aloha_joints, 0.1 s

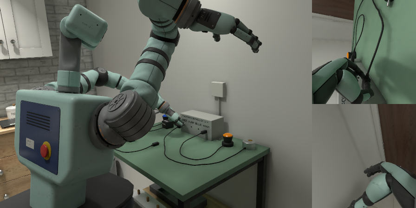R joints 139 18 44 134 -55 -130 39, 226 -444 434, 86 -6 -51, -19 -96 -21, 81, tips 13 -10 103, 18 89 104, 3 90 105. L joints 112 35 -119 68 -5 28 47, 657 -2 39, 57 -17 -81, 30 96 0, 3, tips 16 -27 91, 15 -49 92, 6 -37 53. Torso joints 185. Base. Camera -306 -647 424, 75 62 -22, 63 -78 -6
[1.961, 0.617, -2.073, 1.194, -0.084, 0.481, 0.826, 0.04, 0.016, -0.027, 0.091, 0.015, -0.049, 0.092, 0.006, -0.037, 0.053, 2.422, 0.310, 0.765, 2.340, -0.960, -2.265, 0.673, 1.00, 0.013, -0.010, 0.103, 0.018, 0.089, 0.104, 0.003, 0.090, 0.105, 0.185, 0.000, 0.000, 0.000]

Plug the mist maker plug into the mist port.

[1.950, 0.597, -2.067, 1.142, -0.096, 0.526, 0.807, 0.00, 0.017, -0.048, 0.077, 0.020, -0.028, 0.076, 0.006, -0.037, 0.053, 2.422, 0.310, 0.765, 2.340, -0.960, -2.265, 0.673, 1.00, 0.013, -0.010, 0.103, 0.018, 0.089, 0.104, 0.003, 0.090, 0.105, 0.185, 0.000, 0.000, 0.000]
